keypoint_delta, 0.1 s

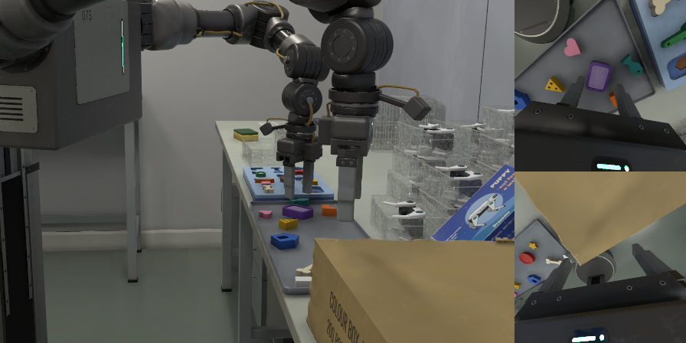R 130 248 925, 0 100 0, -22 0 -98, 110. L 99 390 1533, -1 100 0, 65 0 76, 55. Camera 452, 0 22 98, 100 -2 0

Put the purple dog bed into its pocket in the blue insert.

R500500501500499499499499499 L500504496500499499498499500
